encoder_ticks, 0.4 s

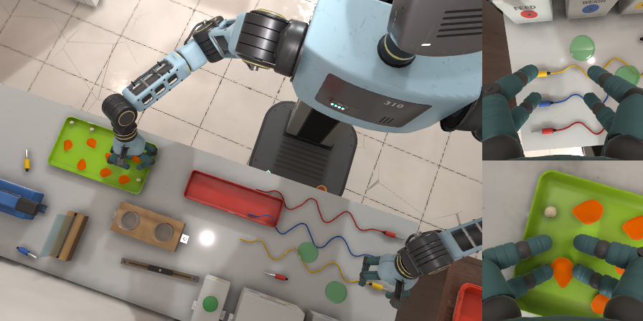R joints -25 27 39 99 56 -74 43, 348 -510 8, 44 13 -89, 28 -96 0, 18, tips 19 -17 109, 19 18 109, -19 18 109, -19 -18 109. L joints 25 50 -36 130 -138 94 -43, 439 199 146, 37 -4 -93, -9 -100 0, 53, tips 18 35 131, 19 -34 131, -19 -34 131, -19 35 131. Torso joints 742. Base. Camera 453 -163 1136, -19 -5 -98, -32 95 1
1762,2356,2494,3179,2684,1202,2534,18,19,-17,109,19,18,109,-19,18,109,-19,-18,109,2331,2618,1635,3525,477,3113,1560,53,18,35,131,19,-34,131,-19,-34,131,-19,35,131,742,0,0,2048

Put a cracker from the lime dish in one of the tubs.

1763,2357,2494,3176,2684,1202,2533,10,19,-14,108,19,13,108,-19,15,108,-19,-14,108,2331,2617,1635,3525,477,3114,1560,53,18,35,131,19,-35,131,-19,-34,131,-19,35,131,742,0,0,2048
